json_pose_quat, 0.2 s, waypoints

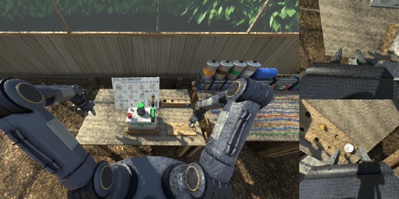R 445 -345 63, 0 0 -100, 70 -71 0, 60. L 441 420 195, 0 0 -100, 0 -100 0, 44. Base. Head 0 49. Camera 51 0 798, 66 0 -75, 0 -100 0
{"right": {"position": [0.445, -0.345, 0.063], "rotation": [0.002, -0.926, -0.379, -0.002], "gripper": 0.060}, "left": {"position": [0.441, 0.420, 0.195], "rotation": [0.002, 1.000, 0.000, 0.002], "gripper": 0.044}, "base": [0.000, 0.000, 0.000], "head": [0.000, 0.851]}

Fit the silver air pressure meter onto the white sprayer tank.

{"right": {"position": [0.443, -0.344, 0.046], "rotation": [-0.002, -0.926, -0.379, 0.000]}}
